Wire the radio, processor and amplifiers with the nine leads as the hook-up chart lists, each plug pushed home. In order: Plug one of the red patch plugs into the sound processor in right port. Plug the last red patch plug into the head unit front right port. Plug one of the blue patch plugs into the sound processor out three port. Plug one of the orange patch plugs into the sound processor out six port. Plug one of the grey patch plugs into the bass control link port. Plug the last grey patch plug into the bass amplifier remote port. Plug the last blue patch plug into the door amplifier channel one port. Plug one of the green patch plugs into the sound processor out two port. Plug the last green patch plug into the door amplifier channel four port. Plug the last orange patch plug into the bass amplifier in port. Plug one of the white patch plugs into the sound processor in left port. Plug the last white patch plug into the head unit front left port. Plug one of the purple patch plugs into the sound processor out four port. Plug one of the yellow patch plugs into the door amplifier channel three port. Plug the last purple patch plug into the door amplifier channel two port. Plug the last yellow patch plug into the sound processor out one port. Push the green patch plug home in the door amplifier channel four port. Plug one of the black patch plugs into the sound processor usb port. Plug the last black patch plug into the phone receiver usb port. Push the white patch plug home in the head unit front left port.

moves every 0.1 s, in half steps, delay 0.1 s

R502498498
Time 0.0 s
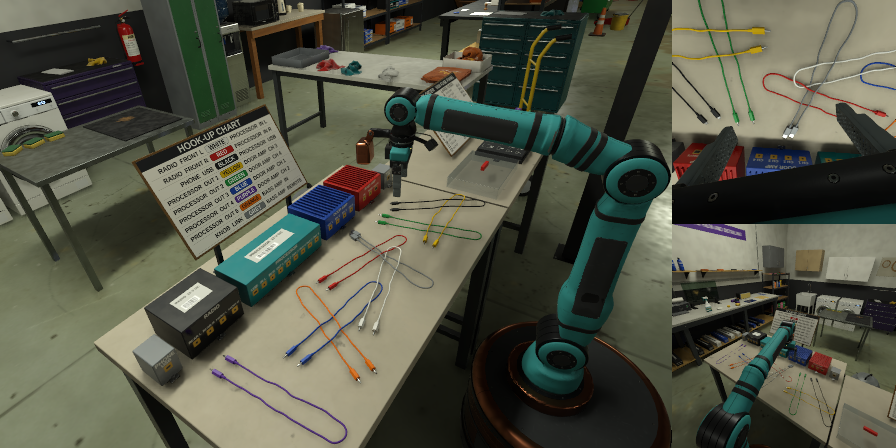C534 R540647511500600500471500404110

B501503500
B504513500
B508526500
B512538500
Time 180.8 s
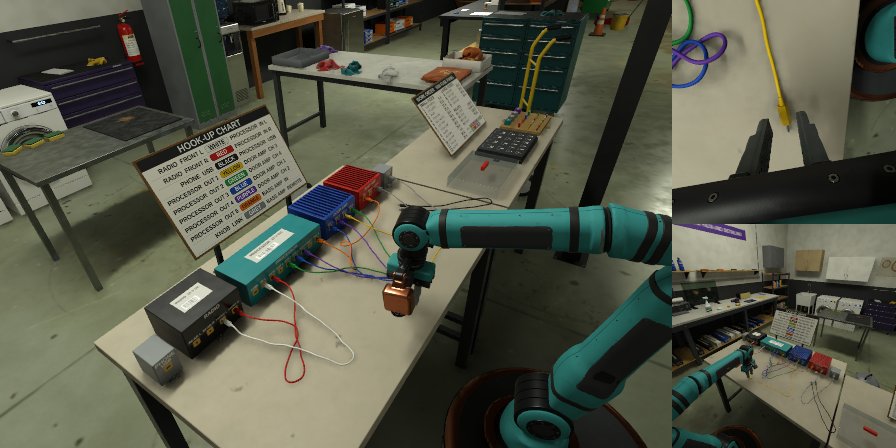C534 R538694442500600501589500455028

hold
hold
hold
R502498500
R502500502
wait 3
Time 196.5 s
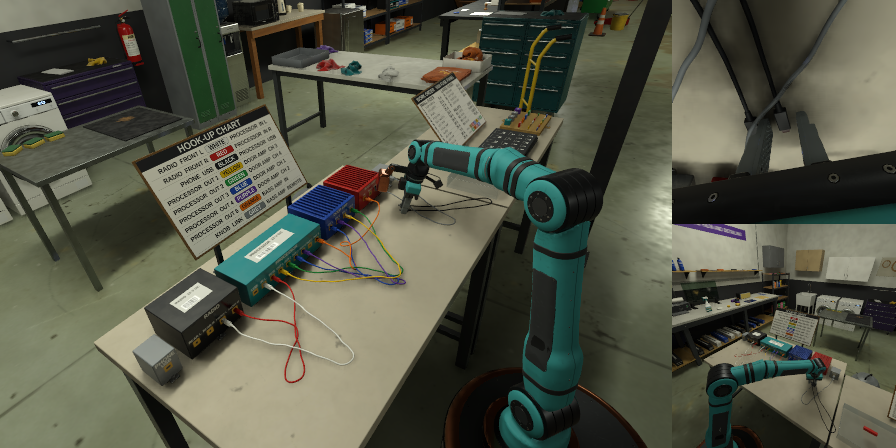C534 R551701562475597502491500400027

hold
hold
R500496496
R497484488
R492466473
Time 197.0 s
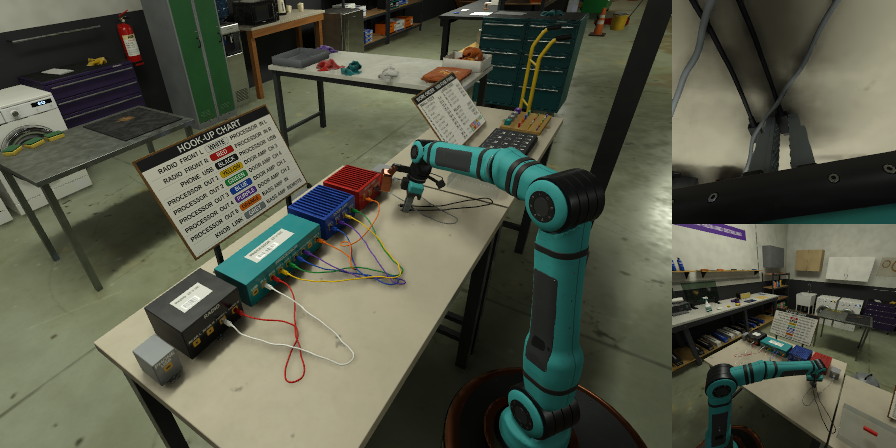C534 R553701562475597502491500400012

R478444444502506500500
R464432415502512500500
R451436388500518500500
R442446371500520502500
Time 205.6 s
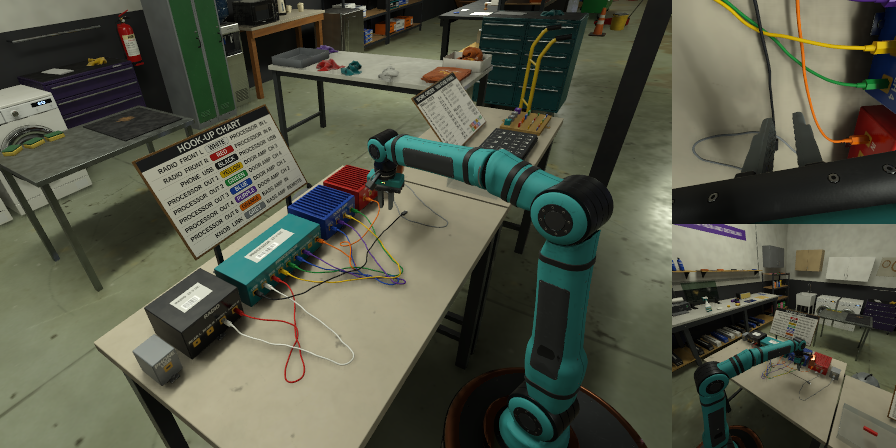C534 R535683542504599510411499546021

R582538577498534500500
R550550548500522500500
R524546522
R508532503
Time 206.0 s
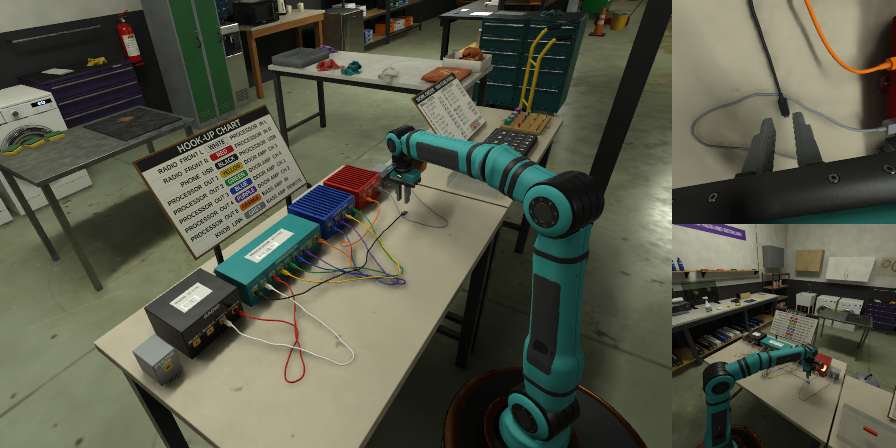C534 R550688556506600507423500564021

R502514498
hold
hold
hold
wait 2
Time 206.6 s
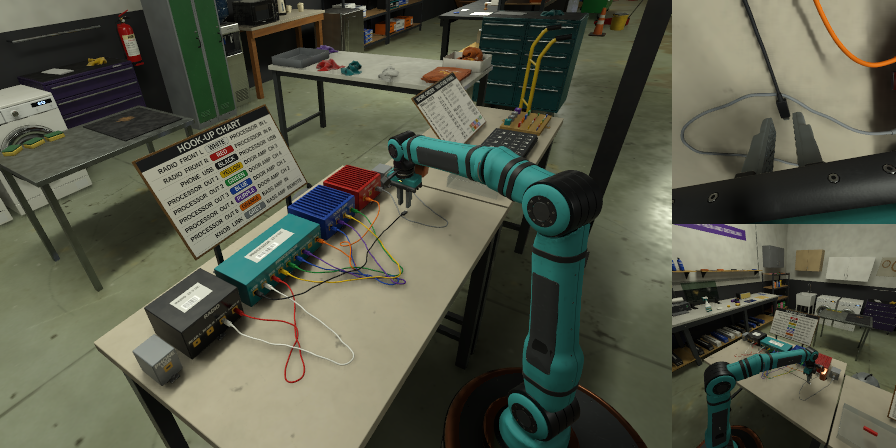C534 R551692557506599508424499565021

R500496496
hold
hold
R500498498
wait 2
R508506505500498500500
R511514511500496498500
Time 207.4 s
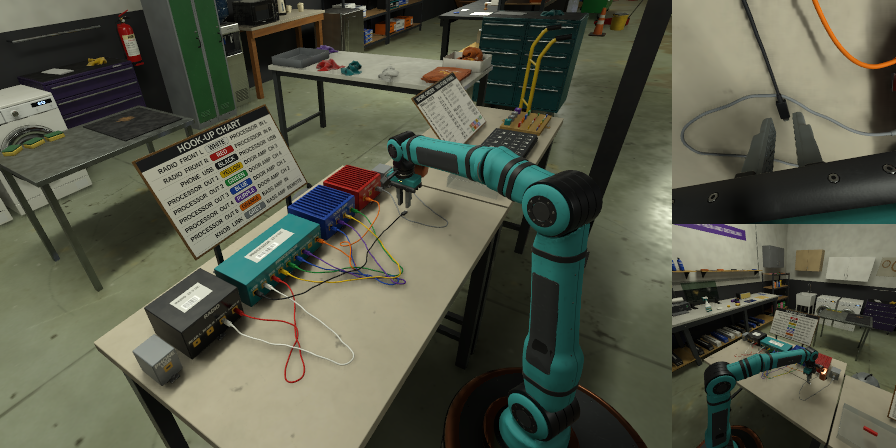C534 R551692557506599508424499565021

R513526513
R508530507
R504532500502498500500
R502530498
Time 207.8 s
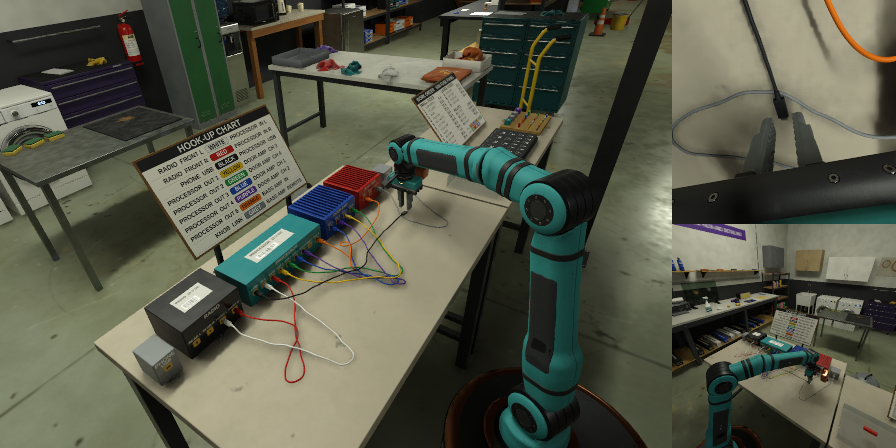C534 R552696559507599508423500564021

R498522494
R495514490
R491504485
R489498483500500500479
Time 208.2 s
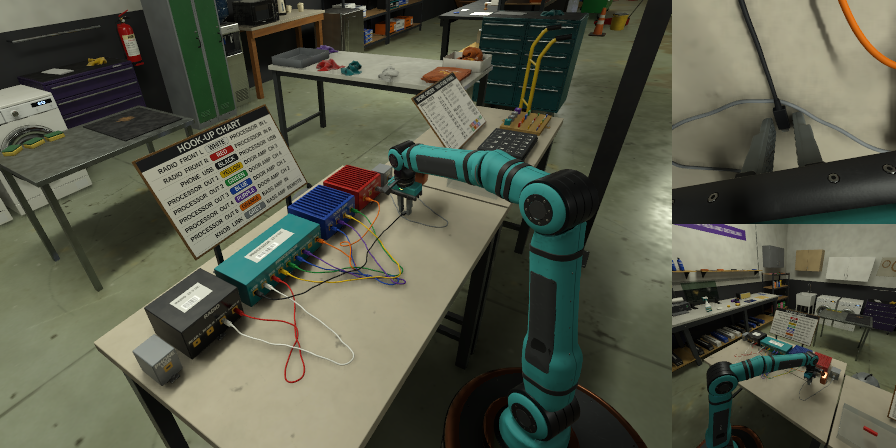C534 R552701558507599509422500563021

hold
hold
hold
R500496496
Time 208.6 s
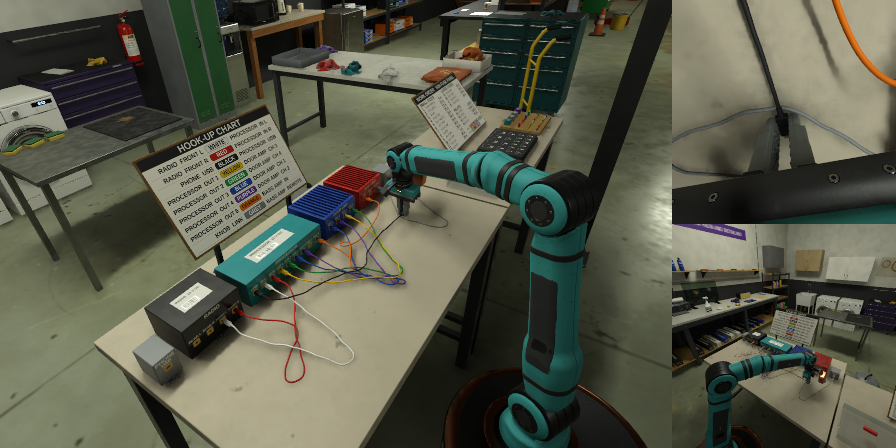C534 R550701556507599509422500563012

R501482492
R499462484
R497428466502496500500
R492404445502490500500
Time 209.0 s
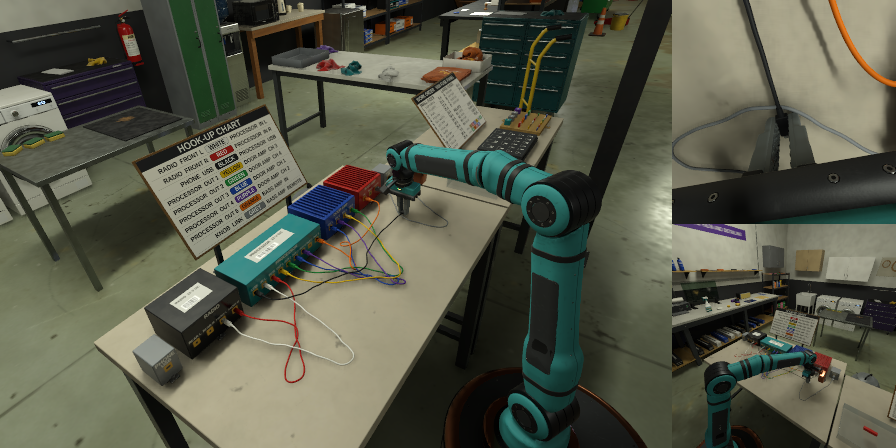C534 R550698555507599509422500563012

R489398415500474500500
R482408390500462500500
R472432371500454500500
R459452360502456498500
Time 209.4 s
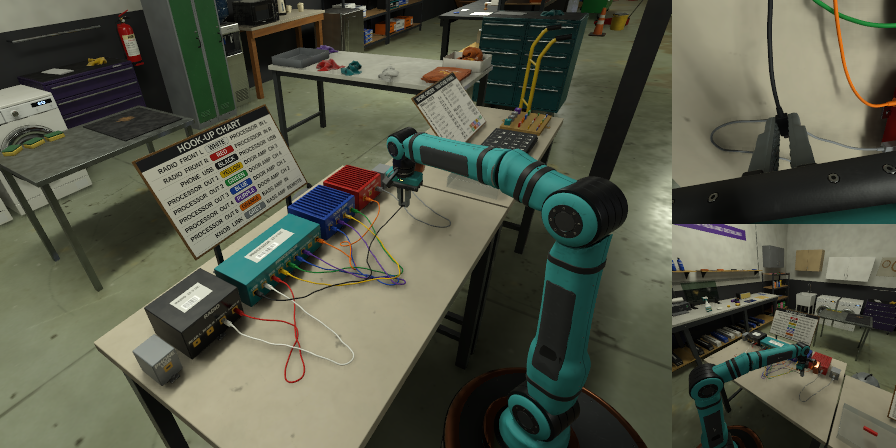C534 R548681540505599511413500549012

R449470358500460500500
R443478357500466500500
R439482359500470500500
R435484359500474500500
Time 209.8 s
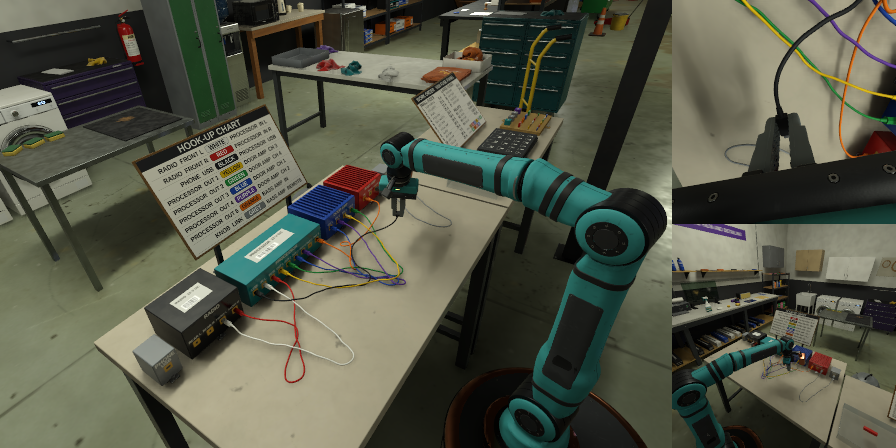C534 R539676515504599513404500527012

R431486360500476502500
R429488362498478502500
R426490364498478502500
R422490366498478500500
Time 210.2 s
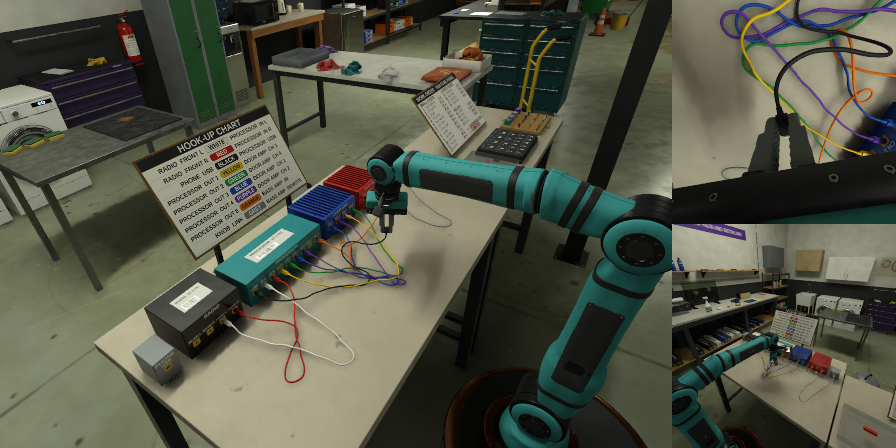C534 R526673491502599514401500512012

R420492365500478502500
R416494367500478502500
R414496369500478502500
R412496373498478500500
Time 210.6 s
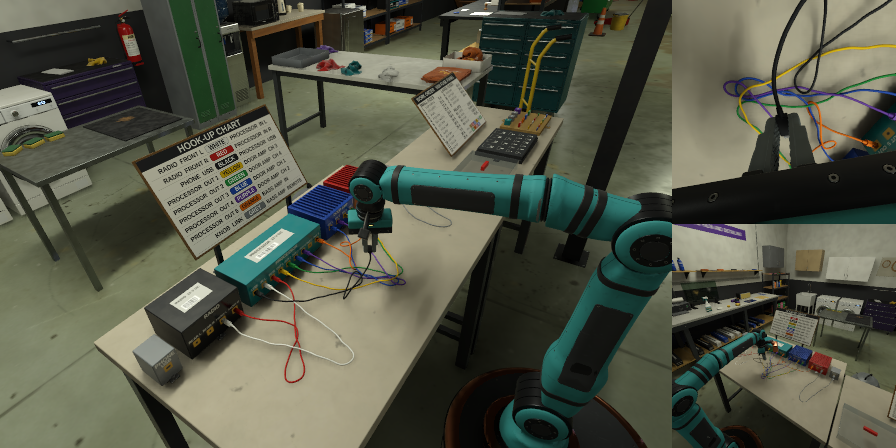C534 R512672467500599515400500499012

R409498375498480500500
R407498376498480502500
R403500376498480502500
R401500378498478502500
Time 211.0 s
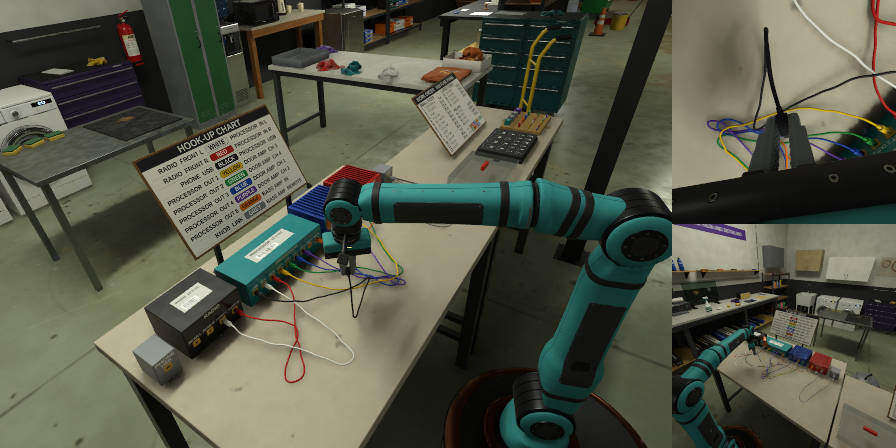C534 R496672445498599515401500486012

R397502382500478500500
R395504385500478502500
R390506389500478502500
R388508391498476502500
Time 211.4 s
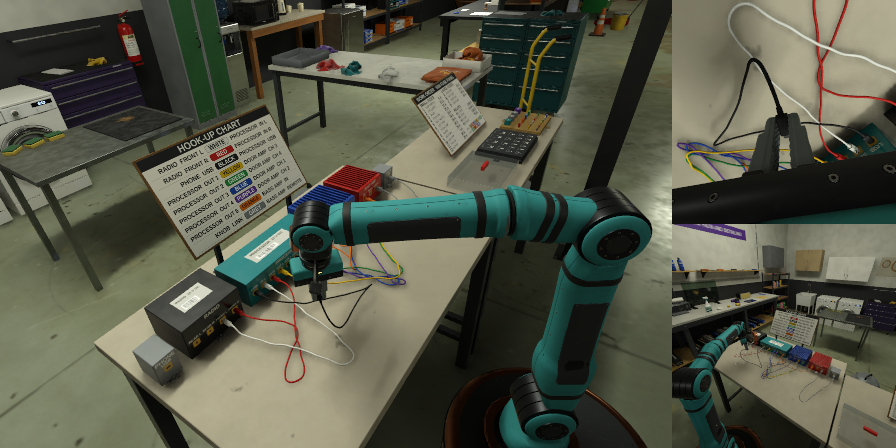C534 R478672425496599516404501472012

R382508396498474500500
R377510402498474500500
R373514410500472502500
R370516416500472502500
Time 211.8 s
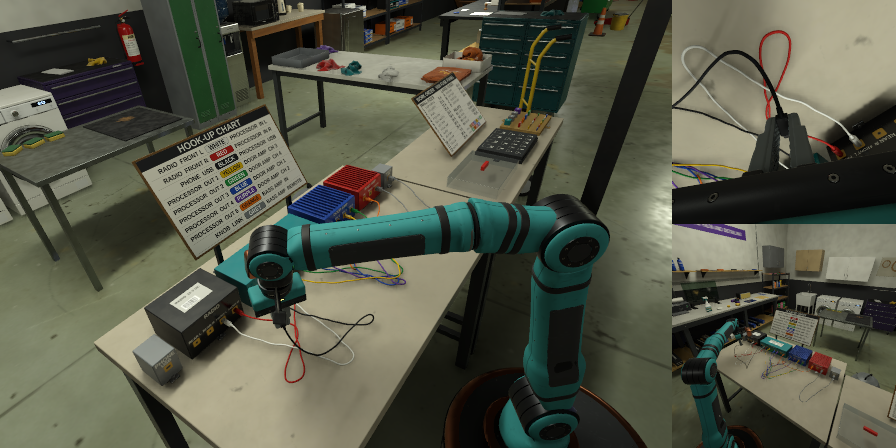C534 R457674406494599515409501458012

R368518421500468502500
R363520427500466502500
R360526439500460502500
R357530451500456502500
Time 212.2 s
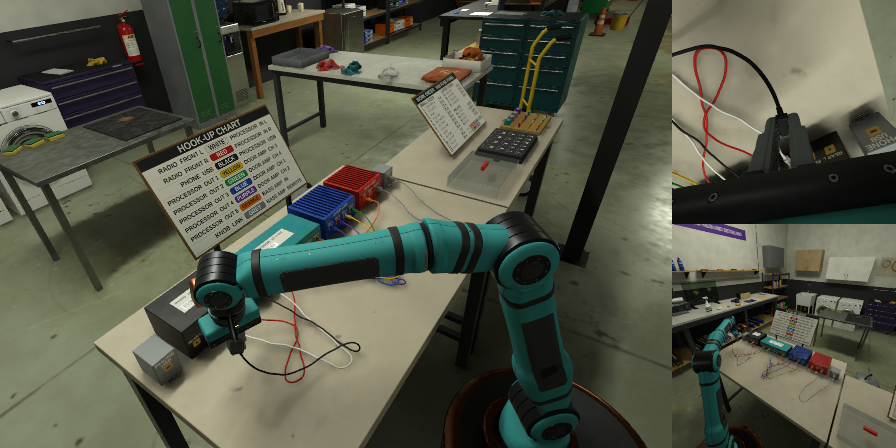C534 R434677392491599514420501440012

R360540469500454502500
R369548486500456504500
R395562506500468504500
R422566520
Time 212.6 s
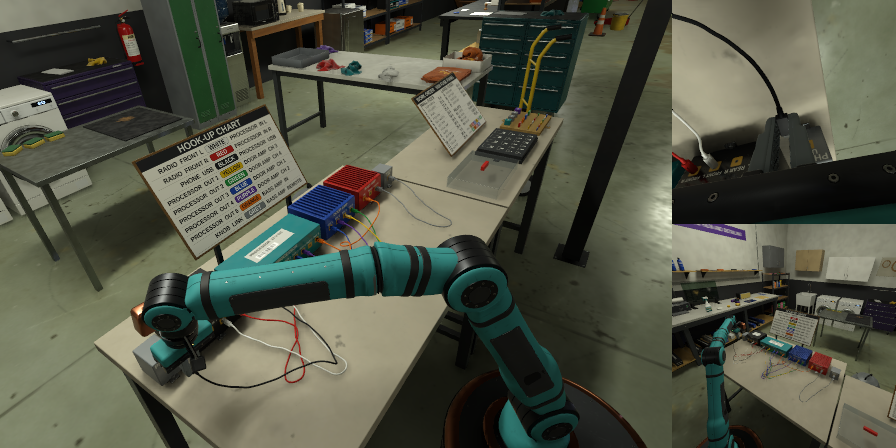C534 R410684387487598511439501421012

R448552526500494502500
R464528523
R481508515
hold
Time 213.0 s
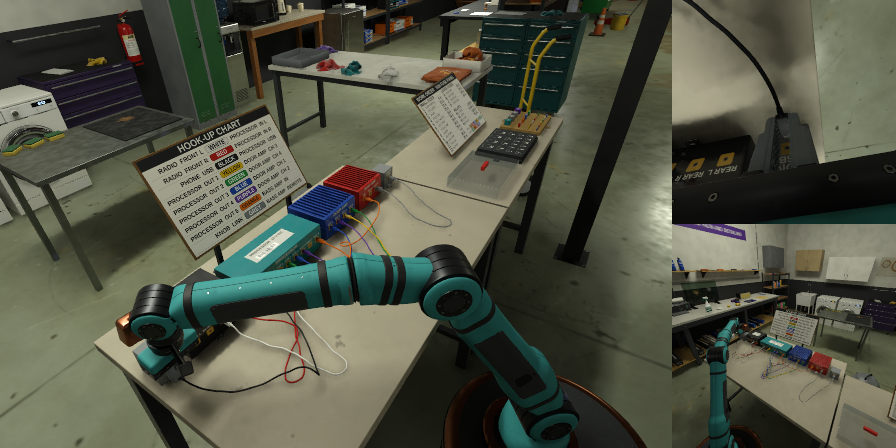C534 R400693390486598511443500418012

R500498504
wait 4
R502496504
R504496504
hold
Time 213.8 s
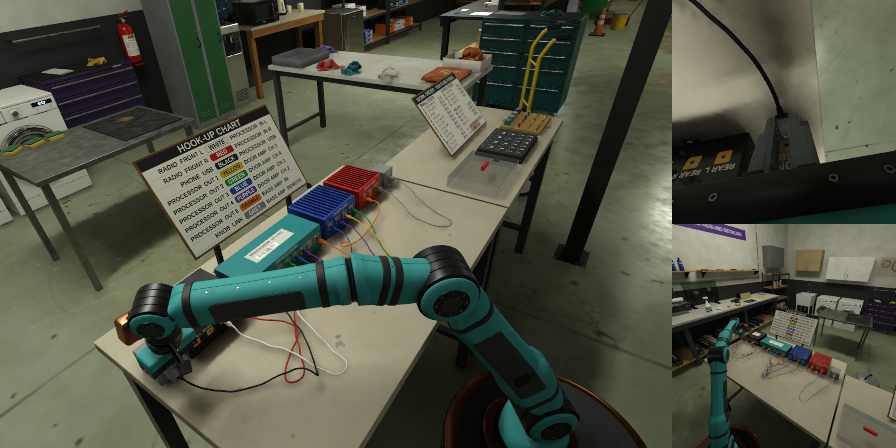C534 R400693391485598511443500418012

hold
hold
R496498506
R489496509
R487496513
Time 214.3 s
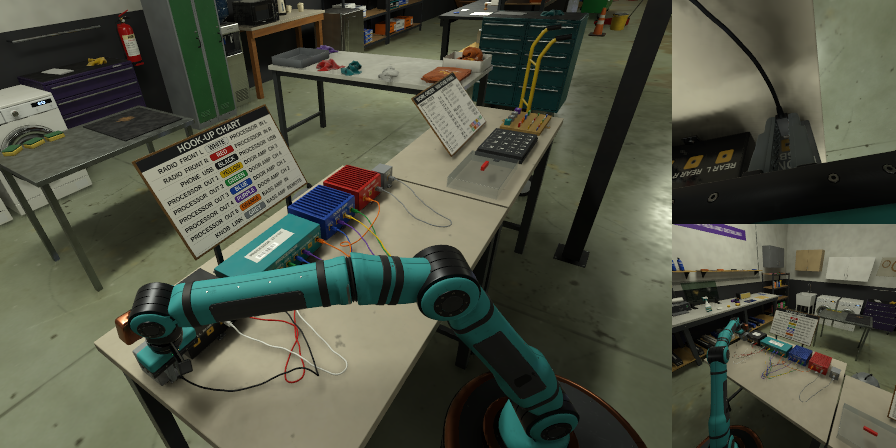C534 R400693391485598511443500418012

R487496513
R487494513
R481498517
hold
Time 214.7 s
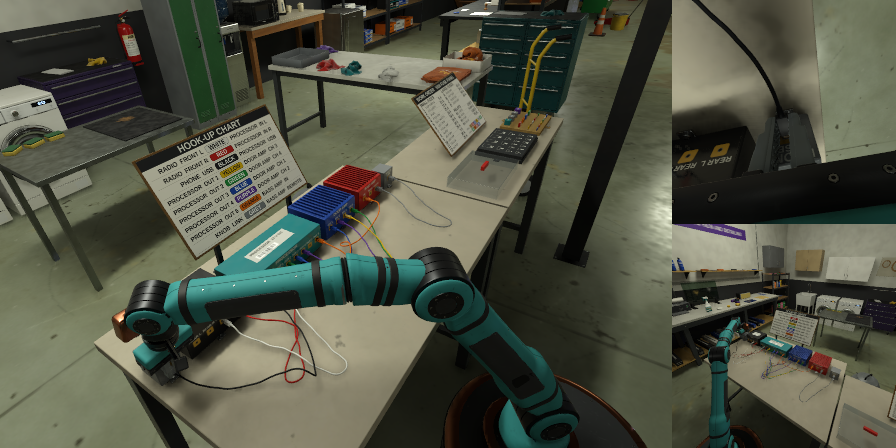C534 R397693393486598510443500418012

hold
hold
hold
R500498502
R504498500
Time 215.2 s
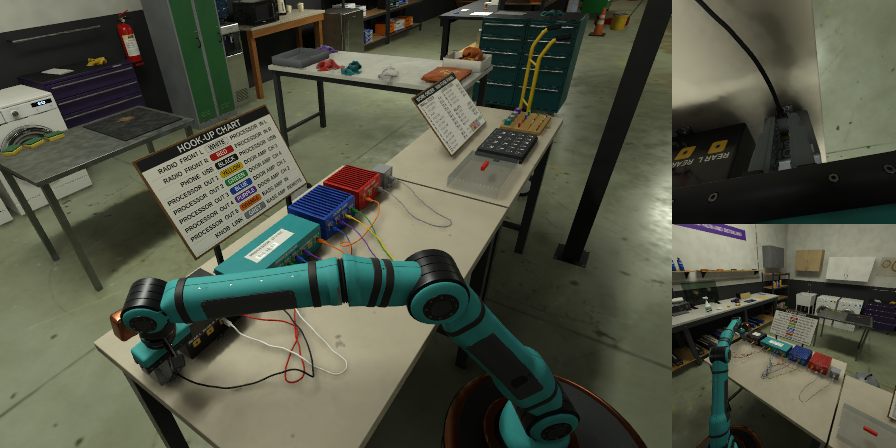C534 R396693394487599510443501418012

R504498500
R504498500
hold
hold
R504498502500502500515
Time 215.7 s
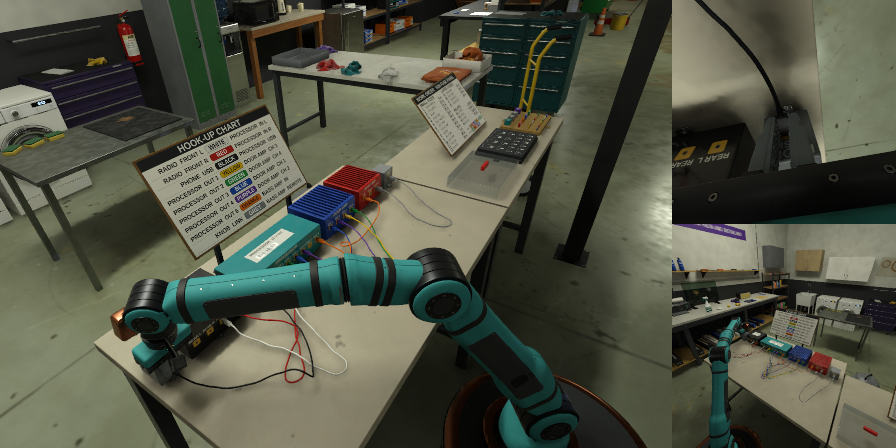C534 R396693394485598510443500418012

hold
hold
hold
R504488498
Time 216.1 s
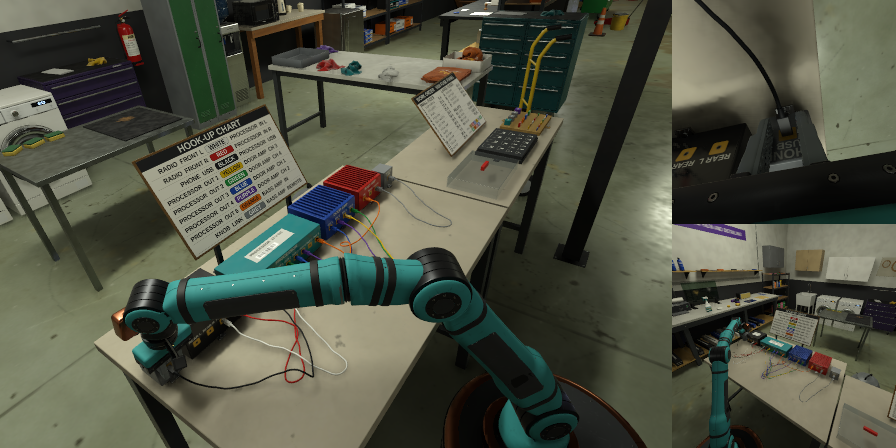C534 R396693394485598511442500418027

R506476498
R517458507
R534440525498500498500
R552440554
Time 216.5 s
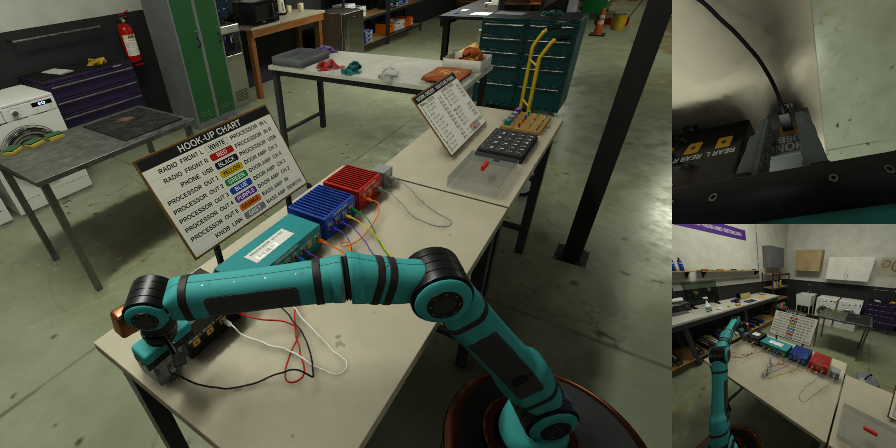C534 R398689394486598511442500418027

R566458585496498496500
R572482610496498496500
R575494620494500494500
R573502616496500494500
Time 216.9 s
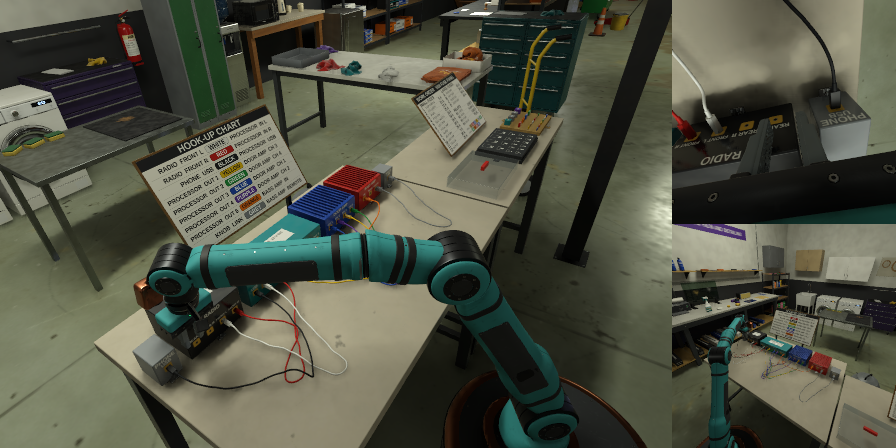C534 R409683409488599508443500418027

R568510606496500494500
R552522580
R532530549
R515528519500500498500
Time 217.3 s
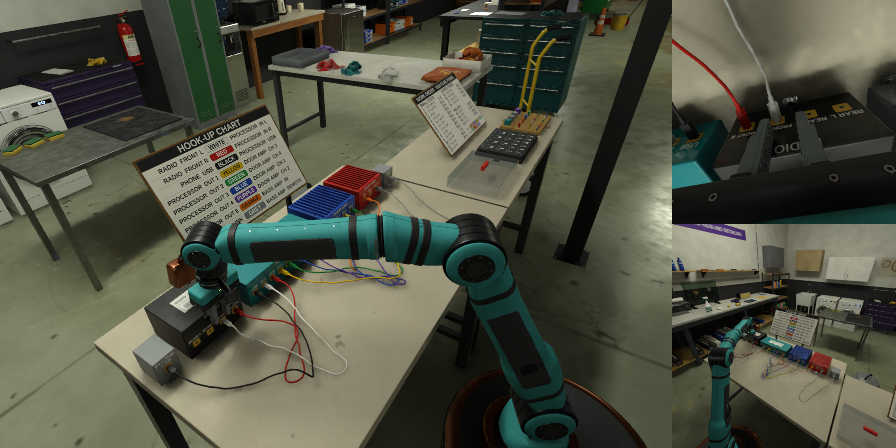C534 R419685426491599506443500418027

hold
hold
hold
hold
hold
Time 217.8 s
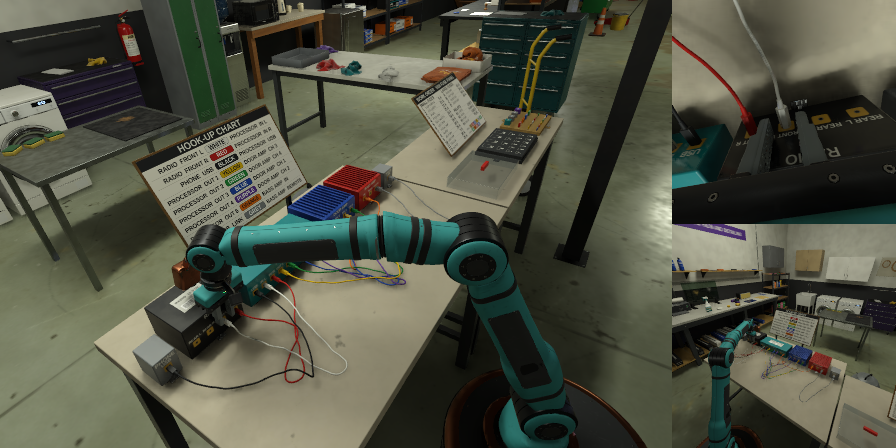C534 R420688427492599506443500418027

R502514500
R504530500
R504530500
R502518502
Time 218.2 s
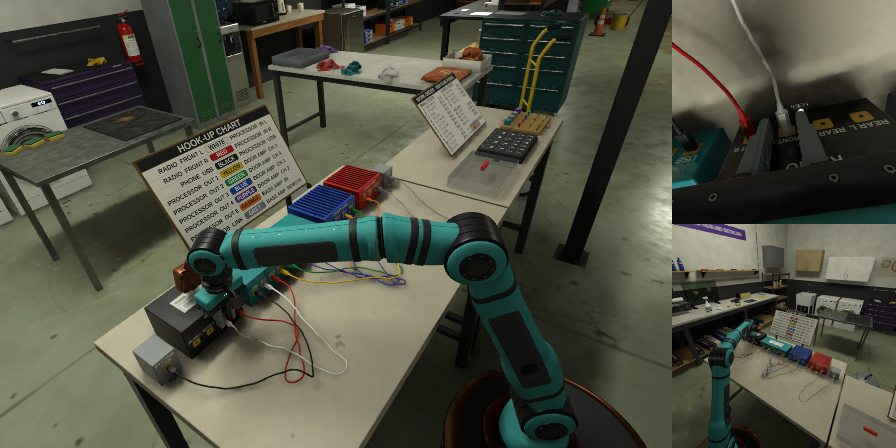C534 R420692427492599506443500418027

hold
hold
hold
R504496500500500500473
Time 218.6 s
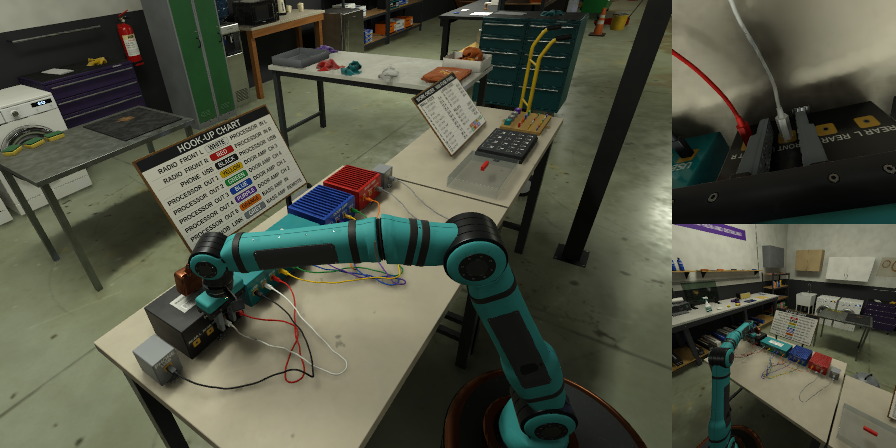C534 R420693428492599506443500418027

hold
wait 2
R500498502
R496498506
R493498508
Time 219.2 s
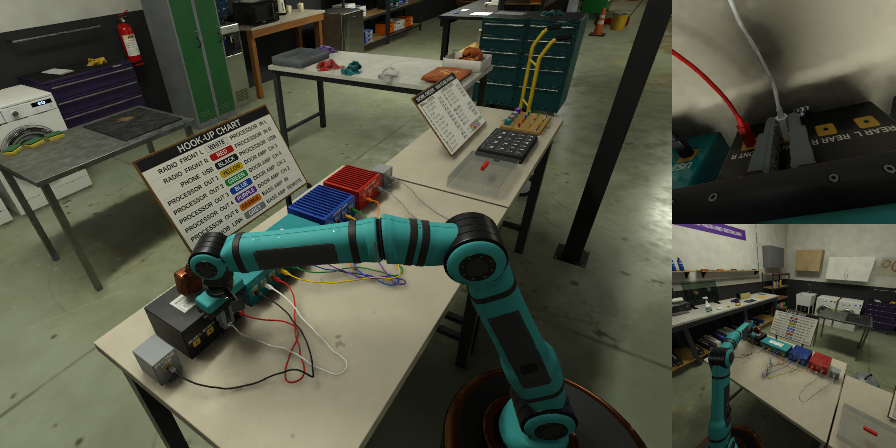C534 R420693428492599506443500418012

R491498507
hold
hold
R496498504
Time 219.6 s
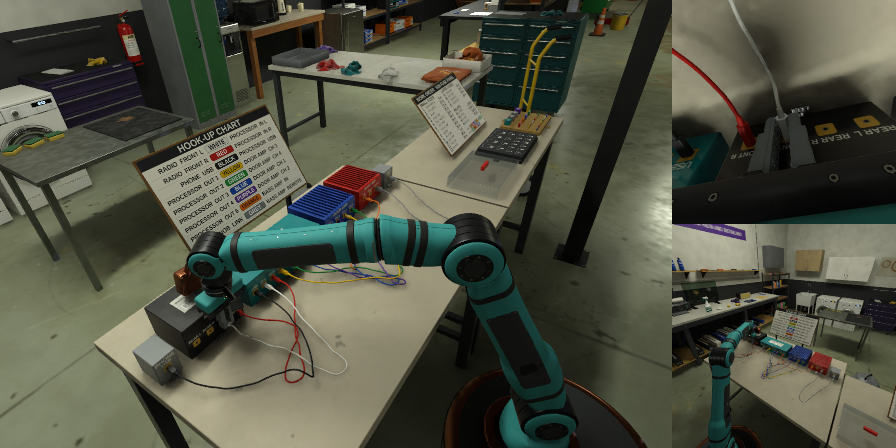C534 R420693428493600505443501418012

R502498500
R504498498
hold
hold
R504498500500500502516
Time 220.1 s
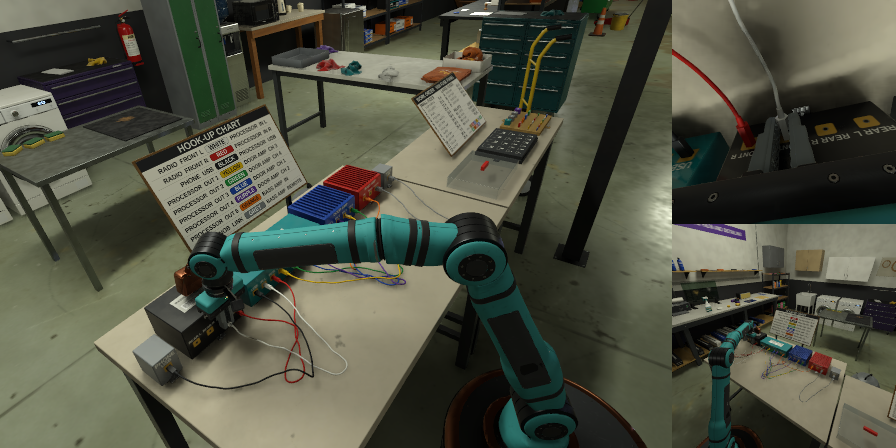C534 R420693428492599506443500418012

hold
hold
hold
R502494502
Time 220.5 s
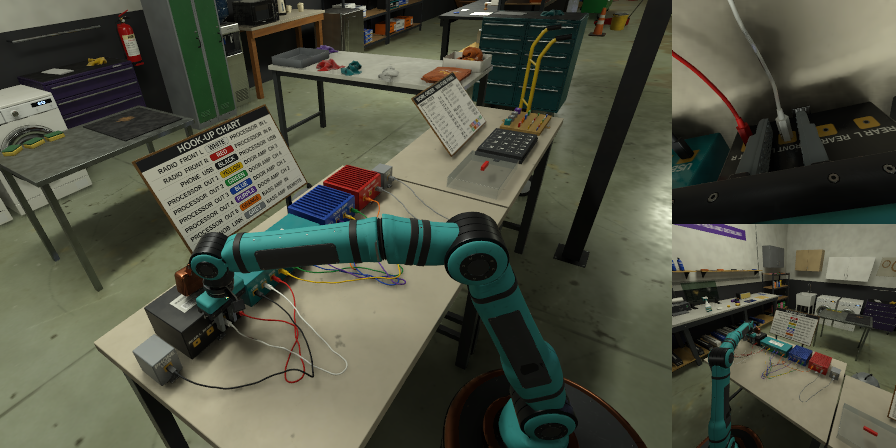C534 R420693427491599506443500418028

R504480500
R508460497
R521426488
R536402477500500498508
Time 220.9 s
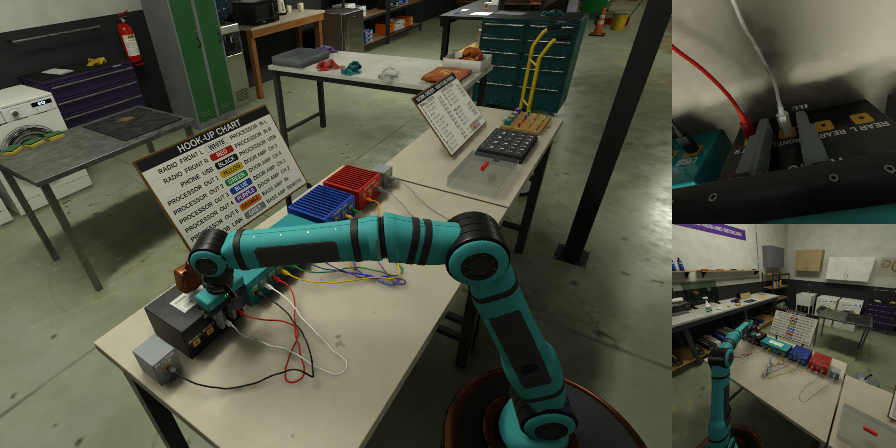C534 R421690427491599506443500418028

R566402457498500496500
R593422437496500496509
R616448423496500494500
R625462417496500494508
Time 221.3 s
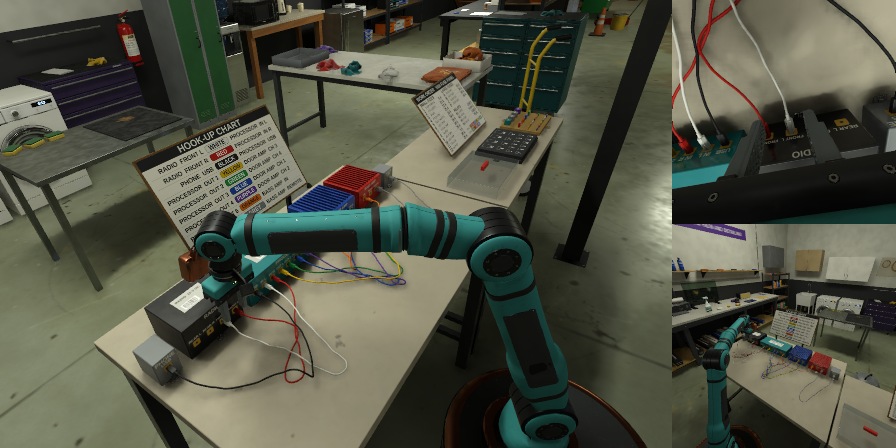C534 R433674419493600505443500418043

R627470414494500494500
R625474413494500494507
R623474417494500494500
R612476422494500494500
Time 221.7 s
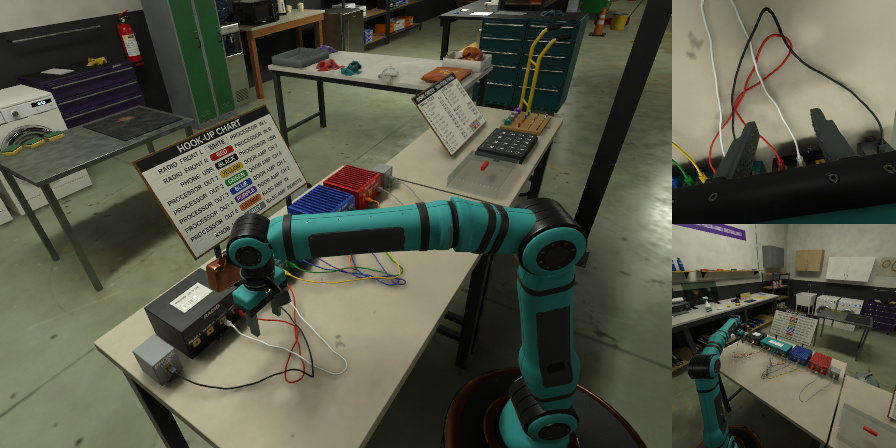C534 R455669403497600503443500418058

R589480441
R561486459496500496500
R532492480
R515496493498500498503
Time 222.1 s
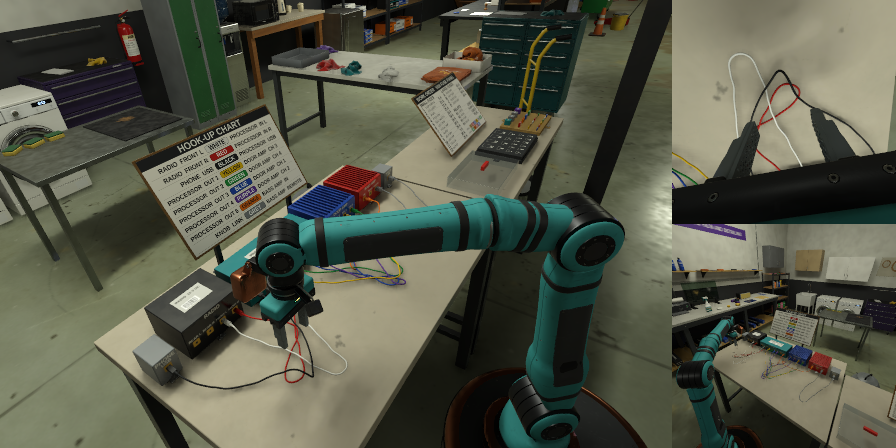C534 R470666393499600501443500418058

hold
hold
hold
R502498500
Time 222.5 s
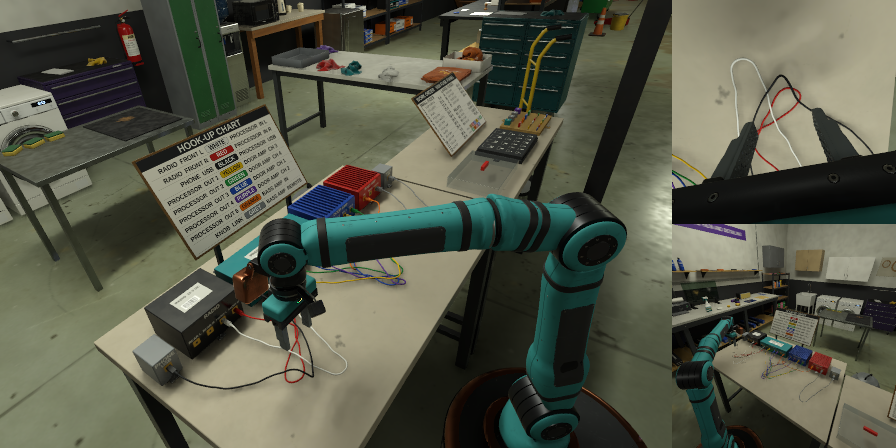C534 R470666393500600500443500418061

hold
hold
hold
hold
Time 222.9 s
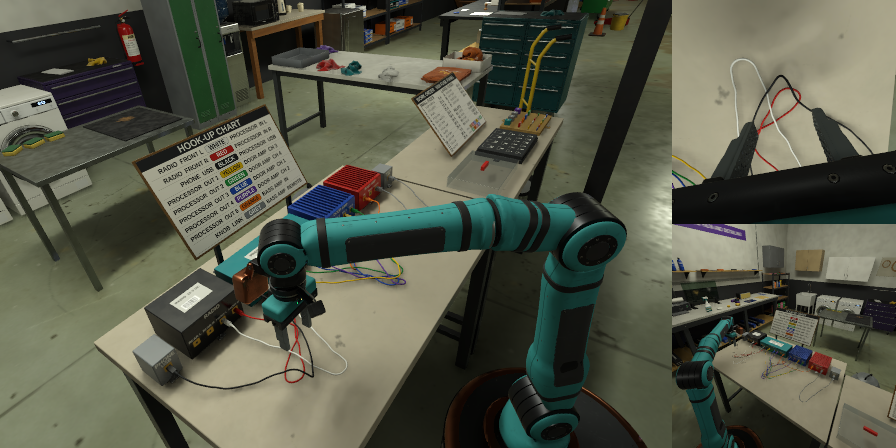C534 R470666393500600500443500418061

hold
hold
hold
hold
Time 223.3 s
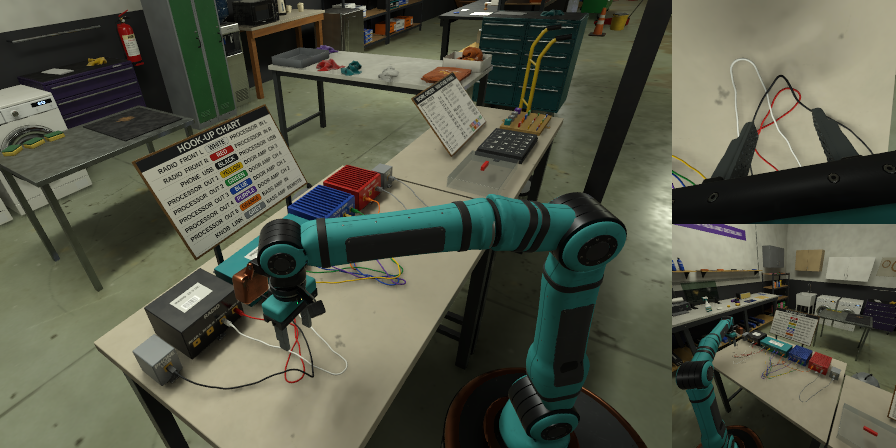C534 R470666393500600500443500418061

done
